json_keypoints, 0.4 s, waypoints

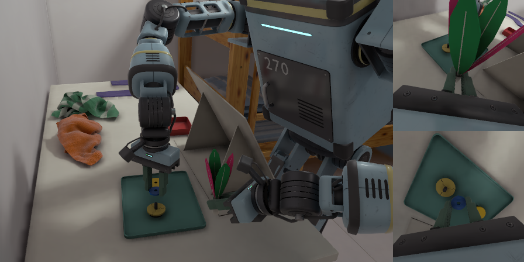R 518 -12 52, 1 0 -100, 50 -87 1, 32. L 443 143 85, 28 -80 -52, -94 -34 1, 13. Base. Camera 807 608 549, -49 -75 -44, -85 53 4
{"right": {"points": [516.7, -11.9, 171.6, 504.7, 10.6, 51.4, 530.9, -34.7, 51.7]}, "left": {"points": [408.5, 239.5, 147.8, 426.8, 137.5, 84.9, 458.2, 148.8, 84.7]}, "base": [0.0, 0.0, 0.000]}

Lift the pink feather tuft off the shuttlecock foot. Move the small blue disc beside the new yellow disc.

{"right": {"points": [489.6, -72.0, 161.0, 477.4, -50.9, 40.9, 501.9, -93.9, 41.0]}, "left": {"points": [408.4, 239.3, 148.0, 433.1, 139.7, 85.0, 452.0, 146.4, 84.9]}, "base": [-0.2, 0.2, 0.000]}
